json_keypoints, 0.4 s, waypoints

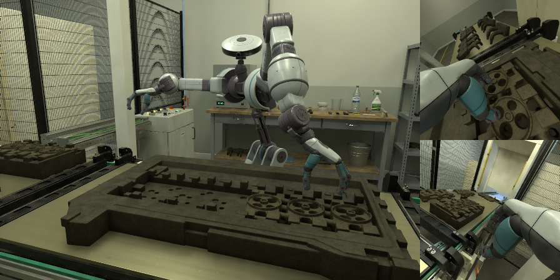R 697 -258 1172, 43 0 -90, 78 -50 37, 65, tips 22 15 153, 29 101 154, 5 101 155. L 333 916 1024, 8 8 -99, 71 -70 0, 83, tips 21 -6 153, 30 -110 154, 6 -109 154. Camera 1096 1595 1411, -43 -87 -23, -90 44 0
{"right": {"points": [646.4, -257.7, 1280.8, 664.1, -236.8, 1156.5, 730.8, -279.2, 1187.9], "thumb": [21.6, 15.2, 153.1], "index": [29.5, 100.8, 154.5], "middle": [5.5, 100.7, 154.6]}, "left": {"points": [322.9, 907.0, 1142.8, 369.1, 880.1, 1023.7, 296.1, 952.3, 1023.3], "thumb": [21.1, -6.3, 153.1], "index": [30.3, -109.6, 154.3], "middle": [6.0, -109.3, 154.0]}}

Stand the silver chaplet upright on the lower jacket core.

{"right": {"points": [646.3, -257.7, 1279.9, 663.8, -236.8, 1155.5, 730.6, -279.2, 1186.9], "thumb": [22.5, 15.9, 153.0], "index": [29.5, 101.2, 154.5], "middle": [5.5, 101.0, 154.6]}, "left": {"points": [339.1, 875.8, 1149.3, 383.7, 831.1, 1035.0, 347.3, 927.5, 1029.7], "thumb": [20.6, -6.3, 152.6], "index": [30.3, -109.0, 154.3], "middle": [6.1, -109.2, 154.1]}}
